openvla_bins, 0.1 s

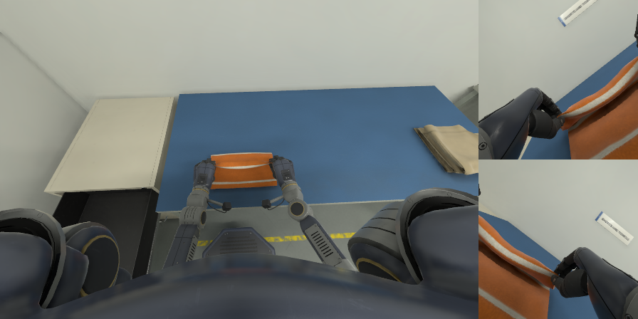R 143 23 699, -12 -19 97, -14 -97 -20, 0, tips 20 47 121, 19 62 127, 4 53 125, -12 50 122, -28 52 109. L -111 34 691, 6 -20 98, -7 98 20, 0, tips 18 -47 121, 16 -61 126, 3 -53 124, -12 -50 122, -28 -52 110. Base. Head -3 60. Camera 904, 0 -50 -87

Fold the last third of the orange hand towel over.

128 131 130 128 128 128 0 128 129 127 128 128 128 128 128 128 128 128 128 128 128 128 128 131 130 129 128 128 0 128 128 128 128 128 128 128 128 128 128 128 128 128 128 128 128 128 128 128 128
